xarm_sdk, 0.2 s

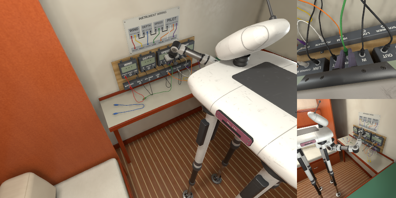R 852 -66 993, 50 0 -87, 0 100 0, 11. Base. Camera -185 524 1705, 69 -24 -68, -42 -90 -11
arm.set_servo_cartesian([851.9, -66.3, 993.2, 180.0, 29.9, -179.7])
arm.set_gripper_position(87)
base.move(0.0, 0.0, 0.0)

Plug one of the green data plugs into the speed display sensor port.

arm.set_servo_cartesian([865.8, -65.4, 993.1, 180.0, 30.6, -179.7])
arm.set_gripper_position(3)
base.move(0.1, 0.0, 0.0)
